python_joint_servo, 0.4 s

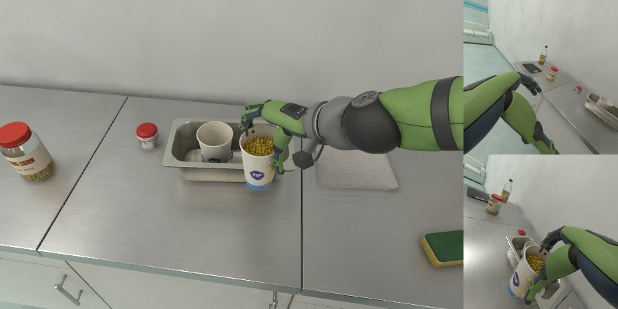R joints 11 23 8 106 57 -11 -79, 736 -300 224, 31 1 -95, 95 4 31, 86, tips 15 -9 145, 23 92 144, 6 92 144. L joints 2 -1 -9 133 -77 -15 100, 562 234 294, 30 -67 -68, -93 -37 -5, 118, tips 15 27 141, 23 -110 144, 6 -110 144. Torso joints 519. Camera 435 -1 675, 54 -39 -74, -60 -80 -1
right.servo_j([0.191, 0.403, 0.145, 1.853, 0.994, -0.184, -1.382])
right.gripper.move(0.086)
right.move_thumb(0.015, -0.009, 0.145)
right.move_index(0.023, 0.092, 0.144)
right.move_middle(0.006, 0.092, 0.144)
left.servo_j([0.028, -0.024, -0.150, 2.316, -1.339, -0.265, 1.747])
left.gripper.move(0.118)
left.move_thumb(0.015, 0.027, 0.141)
left.move_index(0.023, -0.110, 0.144)
left.move_middle(0.006, -0.110, 0.144)
torso.move(0.519)

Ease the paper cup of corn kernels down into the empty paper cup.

right.servo_j([-0.138, 0.482, -0.275, 1.686, 1.251, 0.019, -1.544])
right.gripper.move(0.071)
right.move_thumb(0.015, -0.004, 0.146)
right.move_index(0.023, 0.089, 0.144)
right.move_middle(0.006, 0.090, 0.144)
left.servo_j([0.029, -0.025, -0.151, 2.317, -1.341, -0.266, 1.747])
